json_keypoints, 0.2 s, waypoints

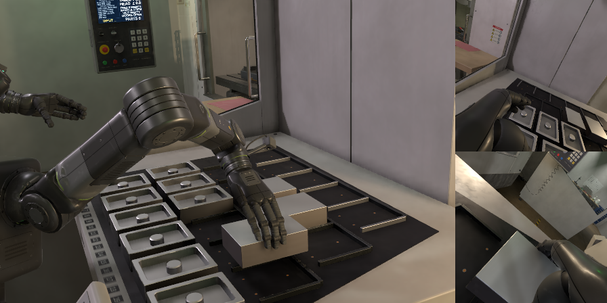R 272 -592 898, -7 -7 -100, -64 -76 9, 96, tips 19 -8 123, 20 116 118, 4 111 124, -13 111 120, -28 103 102. L 445 38 1095, -10 -87 -49, -97 19 -12, 96, tips 15 12 123, 21 -106 124, 4 -106 125, -13 -107 122, -28 -104 102. Camera -634 -923 1373, 88 39 -29, 38 -92 -7
{"right": {"points": [280.2, -584.1, 1017.3, 309.0, -547.6, 892.3, 235.0, -636.2, 903.2], "thumb": [19.3, -8.1, 123.4], "index": [19.9, 115.6, 118.4], "middle": [3.5, 111.1, 124.1], "ring": [-13.3, 110.6, 120.2], "little": [-28.3, 103.4, 102.2]}, "left": {"points": [457.1, 142.0, 1153.7, 388.0, 48.6, 1088.3, 501.1, 27.0, 1102.5], "thumb": [15.0, 12.0, 123.1], "index": [21.1, -105.6, 124.2], "middle": [4.0, -106.2, 125.3], "ring": [-12.6, -106.9, 121.5], "little": [-28.1, -104.4, 102.2]}}

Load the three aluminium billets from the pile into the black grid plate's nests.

{"right": {"points": [317.0, -626.4, 1026.0, 345.9, -592.9, 901.2, 272.9, -677.1, 911.9], "thumb": [16.5, 25.0, 123.9], "index": [20.0, 93.0, 125.2], "middle": [4.3, 95.0, 125.5], "ring": [-12.4, 102.8, 122.3], "little": [-28.3, 104.1, 102.9]}, "left": {"points": [457.3, 142.6, 1153.8, 388.0, 49.2, 1088.7, 501.1, 27.6, 1102.7]}}
